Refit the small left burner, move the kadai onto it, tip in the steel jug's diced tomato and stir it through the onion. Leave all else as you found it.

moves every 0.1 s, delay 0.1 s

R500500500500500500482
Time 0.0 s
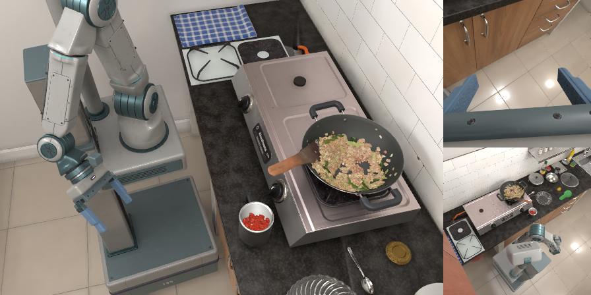C552 R432735375557567453466467412110e426627450

R516496497500495501500
R542490492501487503500
R559486489501481505500
R562485489501480505500
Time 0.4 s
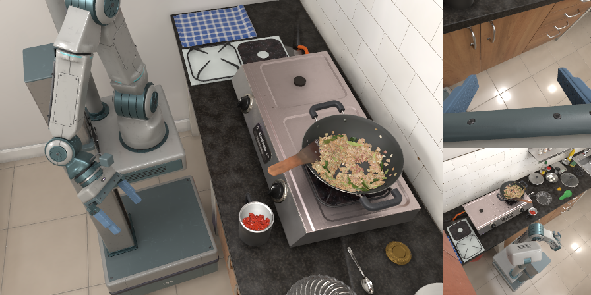C552 R450730372562571466486467407110e429626451

R561485490500480504500
R560485491500480504500
R559485496500481504500
R557484503500481504500
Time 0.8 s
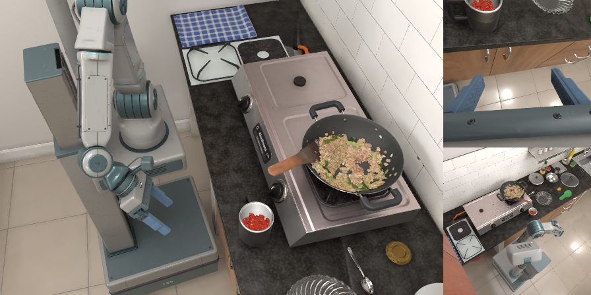C552 R473725370564575482512467406092e434627449

R553483512500480504500
R550483520499480504500
R548482529499480504500
R546481537498481504500
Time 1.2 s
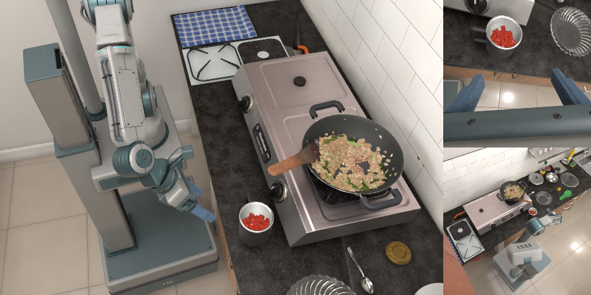C552 R495717378562579500542468415092e437627450

R544481541498481504500
R543481543498480504500
R543481543498480505500
R543481543498480504500
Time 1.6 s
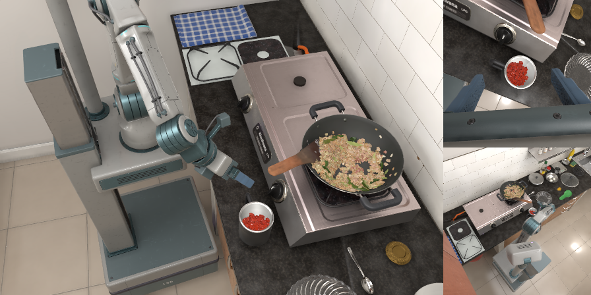C552 R516708399552584516569469435092e439626456

R541482545498480504500
R537486546498481504500
R532490550498481503500
R526494553497480502500
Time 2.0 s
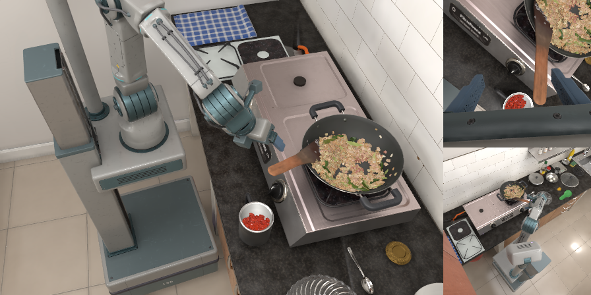C552 R530703418543587526585471456092e442626457

R520498557496480502500
R516501560496481502500
R514504562496481501500
R512505562496480501500
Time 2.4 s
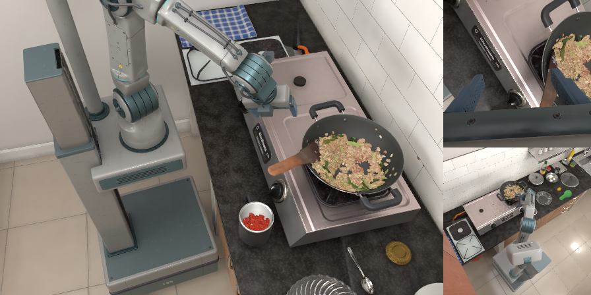C552 R537704447530590531595472488092e443626461

R511506562496480502500
R512506562496481502500
R512506561496481501500e513502495
R512505561495480501500
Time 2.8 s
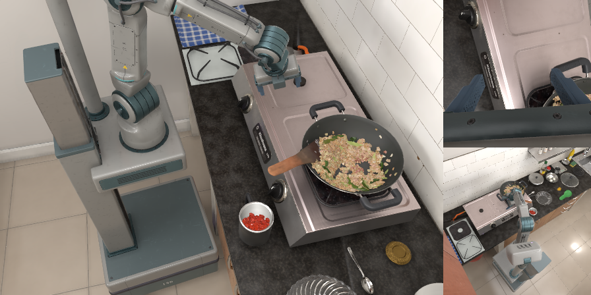C552 R542706474518593532595475518092e447626461

R512505560495481501500
R512506562496481501500
R512506562496481502500
R512506561496480502500
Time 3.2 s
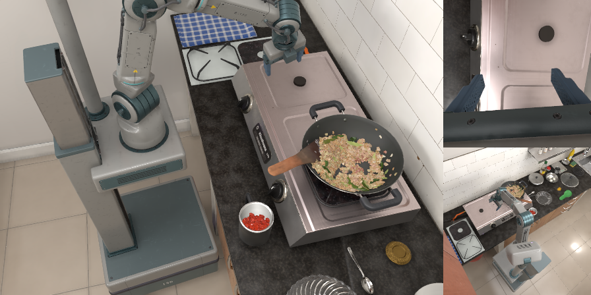C552 R546708498508595530588479543092e459629458

R511508560496480501500e545516500
R510510559496481500500e545518506
R507515557495481500500e543520514
R503520556495481500500e540521520
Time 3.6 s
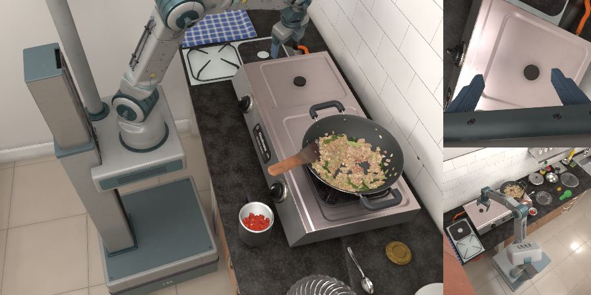C552 R549714526498597523568485571092e479637461

R499526554496481499500
R496531551496481498500
R494535550496480497500
R492538549497480497500
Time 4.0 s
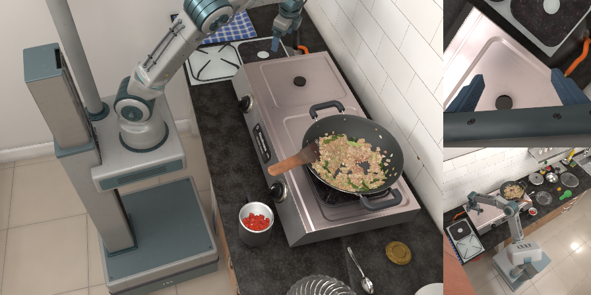C552 R547728549495599515544488589092e493647473

R491538549497481497500
R492538549496481497500e522529537
R492539549496480497500e520533539
R492539549497481497500e515534542
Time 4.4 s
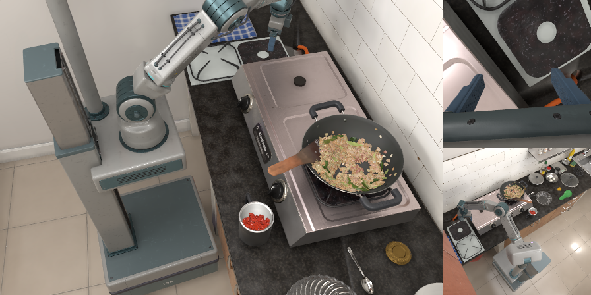C552 R543745570495600508516492598092e502659490

R492538548497481497500e511536545
R491538549496481497500e507539547
R492539549496481497500
R492538549496480497500
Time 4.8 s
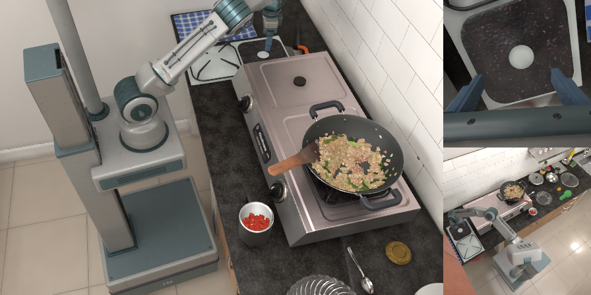C552 R539759589498600502490497600092e505676510

R494528535497485498500
R497513515
R500501501501499499500
hold
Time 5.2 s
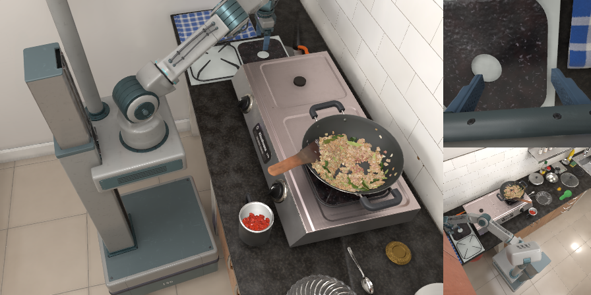C552 R537766598500600500477500597092e504686520

hold
hold
R500500501
R499502502
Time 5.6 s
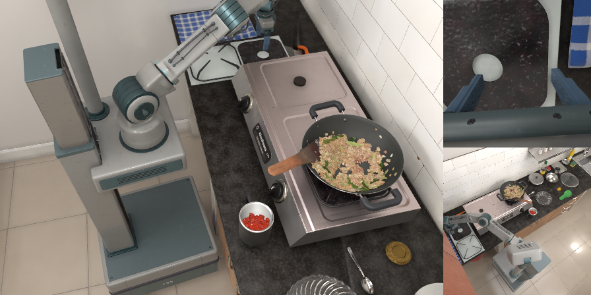C552 R537766598500600500477500597092e504685520

R498504503
R497504503
R497504503
R498504503
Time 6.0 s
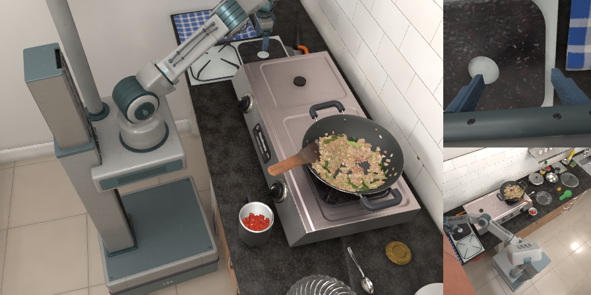C552 R536768599500600500477500597092e503686521

R498504503
R498503503
R498504502
R499505501
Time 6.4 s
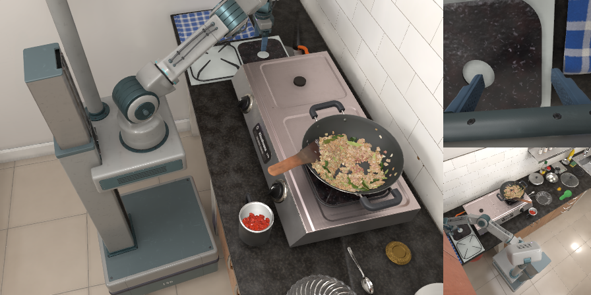C552 R535770601500600500477500597092e503688522

R499505500
R500505500
R500506500
R500506500
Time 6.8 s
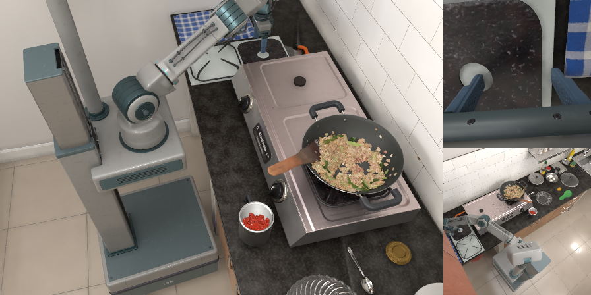C552 R535772601500600500477500597092e503689523

R500505500
R500505499
R500500500
hold
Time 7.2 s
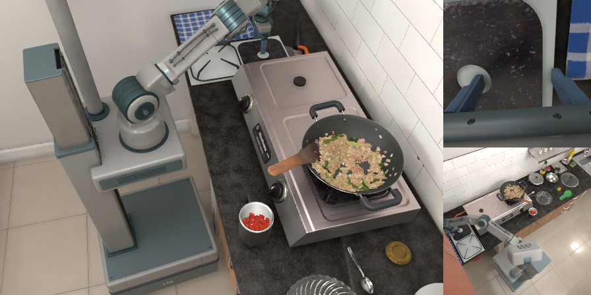C552 R535773601500600501477499597092e504689522

hold
hold
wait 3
R500501499500500500497
hold
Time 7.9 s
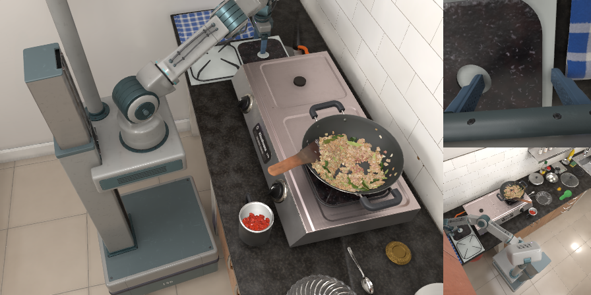C552 R535773601500600500477500597092e503689523

R500501499499500500497
hold
R500501499500500500497
hold
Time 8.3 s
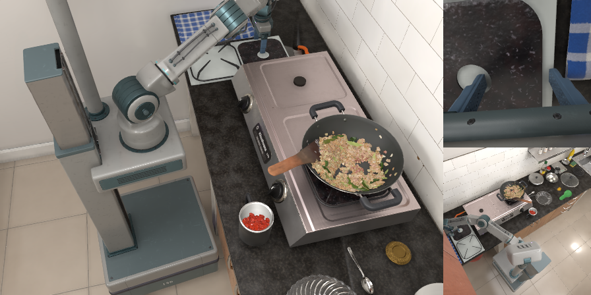C552 R535773601500600500477500597083e503689522

R500501499499500500497
hold
R500501500500500500497
hold
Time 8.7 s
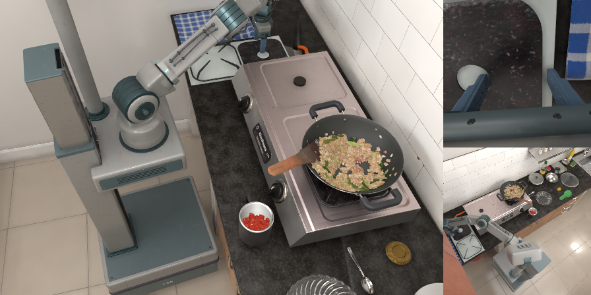C552 R535773601500600500477500597077e503689522

R500501500499500500497
hold
R500501500500501500497
hold
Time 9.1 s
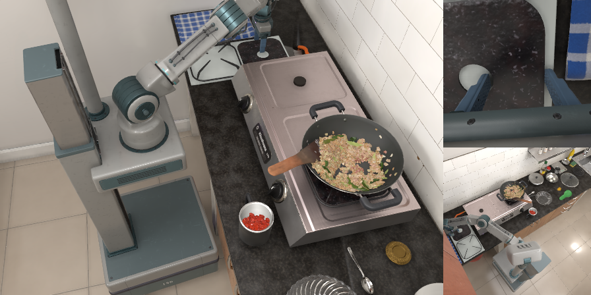C552 R535773601500600500477500597073e503689523

R500501499500500500497
hold
R500500499
R500493499
R500484500
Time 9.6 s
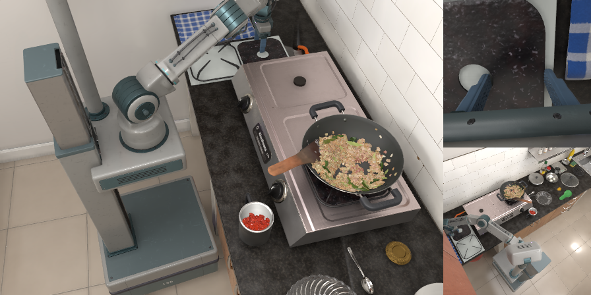C552 R535771601500600500477500597073e503688522

R500473500
R500469501
R500478500
R500492500
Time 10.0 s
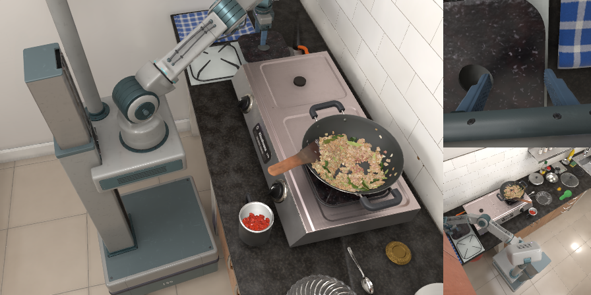C552 R535762601500600501477500597072e502684521

R500499500499500500500
hold
hold
R498475494500489500500
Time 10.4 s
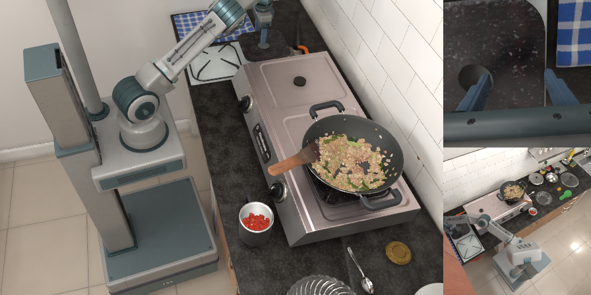C552 R535762601500600500477500597072e501684522

R496451488501478501500
R495444480501474501500e500469473
R497456472501474502500
R501472462501474502500
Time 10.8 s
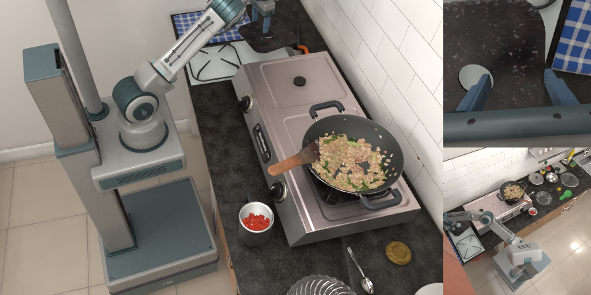C552 R533742593499600501445499583072e502671511

R502485451500474501500
R504495443500474501500
R507500440501474502500e506482446
R510503439501474502500e506488446
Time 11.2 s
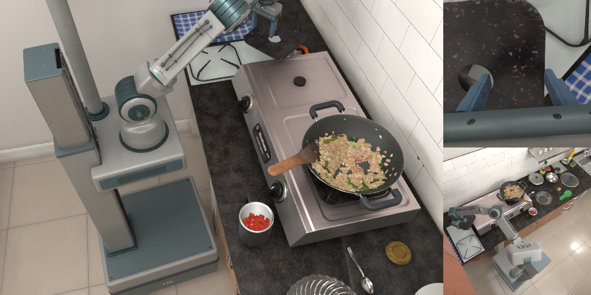C552 R536739566497600501414497551072e504661490

R512504440501474501500e504491450
R513504441500474501500e502494452
R516504441500474501500e502498454
R518505441501474501500e501502455
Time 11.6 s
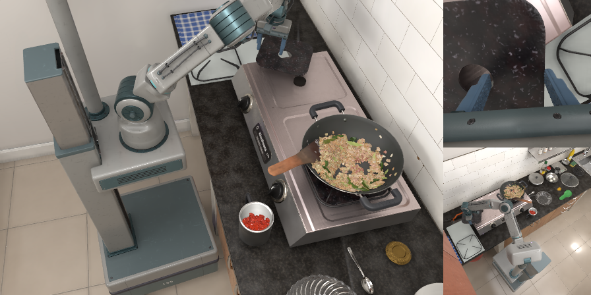C552 R542741544496600501402496519072e505658468

R519505442501474501500e501505456
R520505442500474501500
R519504446500476501500
R511503466500485501500
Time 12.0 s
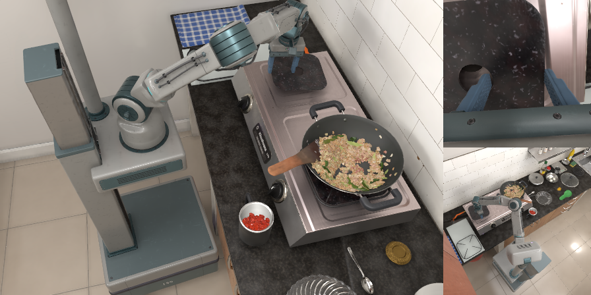C552 R551743520494600500402494481072e505661450

R504501488
hold
hold
R500499500500500499500
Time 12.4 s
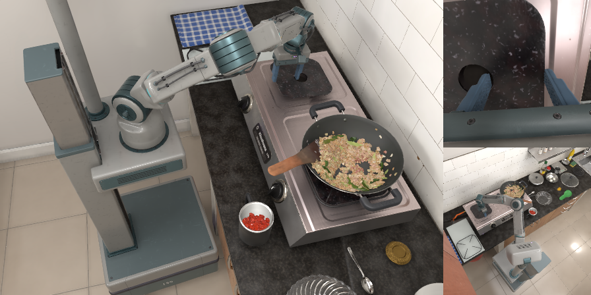C552 R552744517494600499403494477072e505661448

R500501501499500498500
R500502503
R500504502499500498500
R500505500
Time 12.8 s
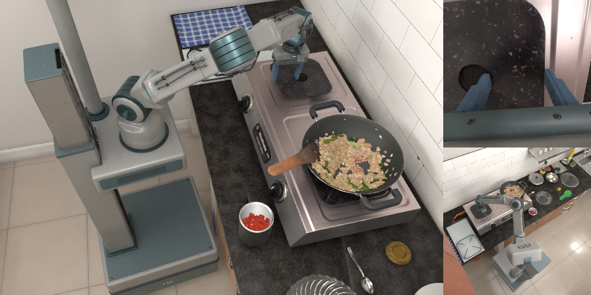C552 R552745517496600498403496477072e505661449

R499505500
R500505501
R500505500
R500504500
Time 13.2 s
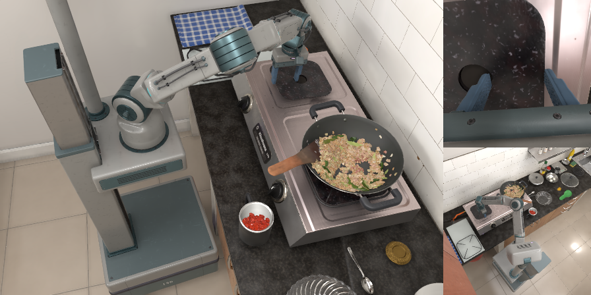C552 R552747517497600498403496477073e506661450

R500499500
hold
R500499500
hold
hold
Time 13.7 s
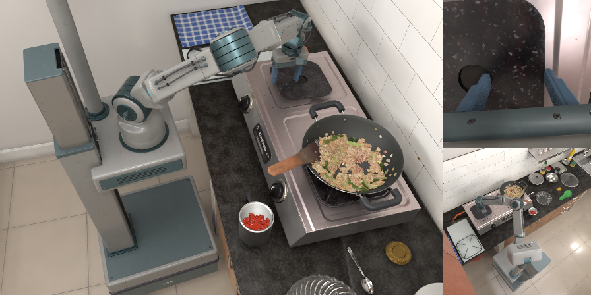C552 R552747517497600498403496477072e506661450

hold
R500499500500500500511
R500500500
hold
hold
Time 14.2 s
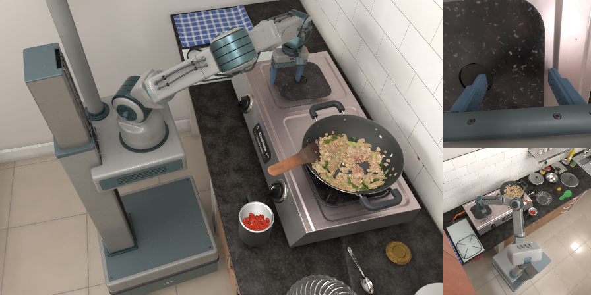C552 R552747517497600498403496477083e506661450

hold
R499488500
R499471499500499500500
R499466497498493497500
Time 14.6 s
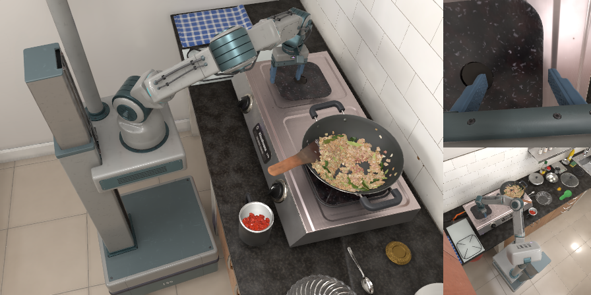C552 R552741517497600498403496476083e504659450

R498475494496487493500
R497485493495481490500
R496490492494478488500e482484494
R496491492494477487500e480484493
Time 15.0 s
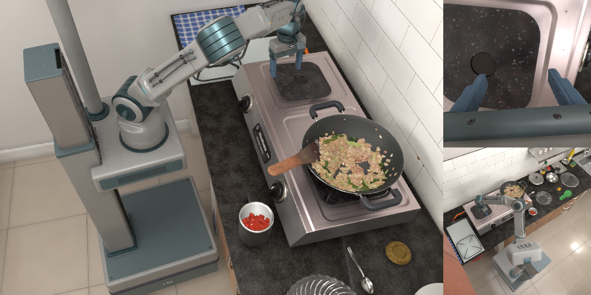C552 R550733514515599491415508448083e496652448

R496491493494476487500e478483494
R495491493493476487500e476483494
R496491493493477487500
R496491494494477487500
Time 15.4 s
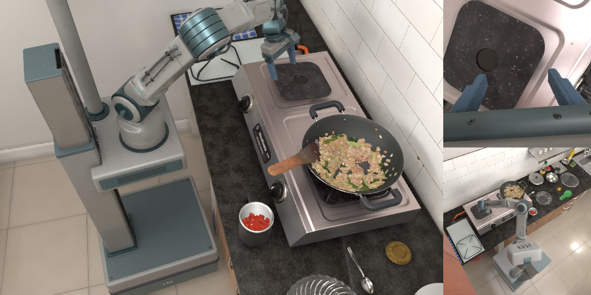C552 R549730511534593491437515424083e486644446

R496491494494476487500
R495490494494476487500e472486491
R495490494494477487500e472488490
R496490495494477487500e471489490
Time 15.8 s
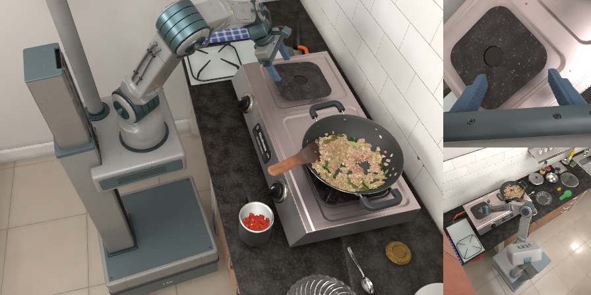C552 R547726509554584499472517406083e474638441

R495490495493477487500e471492489
R495489495493477487500e473494486
R494490495494477487500e476498481
R494490496494477487500e480503475
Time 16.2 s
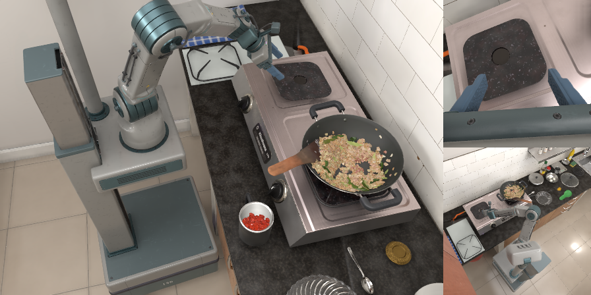C552 R544722507567573513509509401083e462635435

R494490496494477487500e485508469
R495492497495483490500
R498496498498492495500
hold
